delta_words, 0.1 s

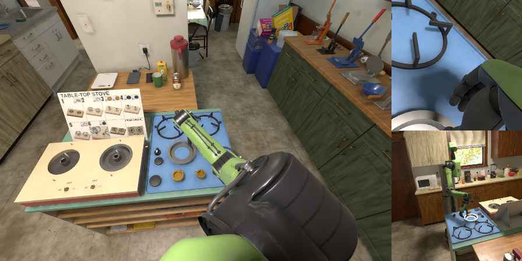R -7 711 512, -22 97 -7, 93 23 30, 31, tips 15 24 124, 23 70 125, 7 70 125, -10 40 66. Base. Head -45 50. Camera 1632, 0 77 64, 100 0 0

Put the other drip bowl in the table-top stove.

R left 1 down 4 tipaway 0 open 1t500501499i500500500m500500500r500500499 B500500500
